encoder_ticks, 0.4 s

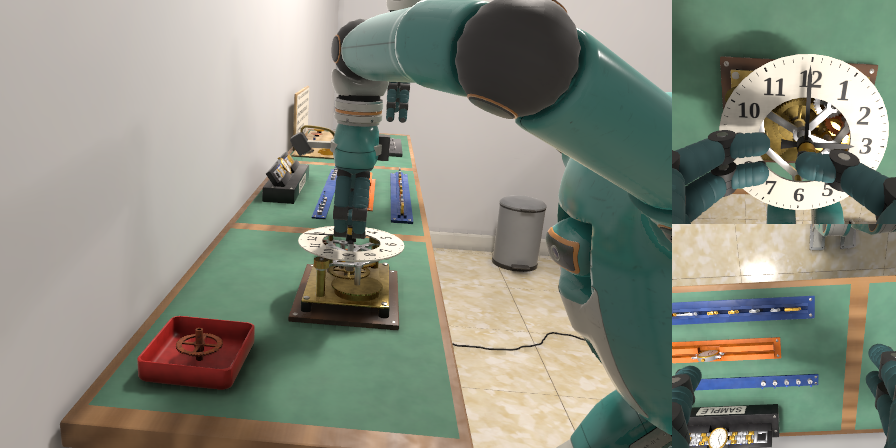R joints 150 98 -89 107 -61 110 134, 415 -338 213, 0 0 -100, 0 100 0, 126, tips 0 -75 146, 12 74 147, -12 74 147. L joints 139 64 -91 107 -66 85 -21, 473 111 99, 0 -2 -100, -1 -100 2, 17, tips 0 16 126, 12 -18 130, -12 -18 130. Torso joints 360. Base. Camera 445 903 355, 6 -95 -30, -100 -8 5
3758,3164,1035,3267,1352,3296,3574,126,0,-75,146,12,74,147,-12,74,147,3634,2780,1014,3261,1300,3014,1809,17,0,16,126,12,-18,130,-12,-18,130,360,0,0,2048

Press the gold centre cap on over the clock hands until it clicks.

3757,3162,1034,3264,1351,3297,3573,126,0,-75,146,12,74,147,-12,74,147,3620,2772,1007,3263,1287,3004,1814,23,0,23,133,12,-17,131,-12,-18,130,359,0,0,2048
